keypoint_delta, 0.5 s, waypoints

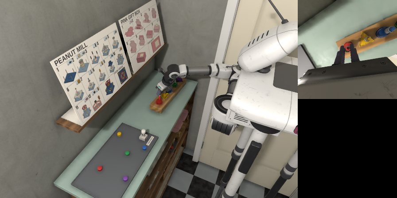R 78 887 1131, -30 91 28, 68 -1 73, 17. Base. Camera 1015, 1 64 77, 100 -1 0

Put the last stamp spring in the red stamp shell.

R499527500512500513489501488 B500500500
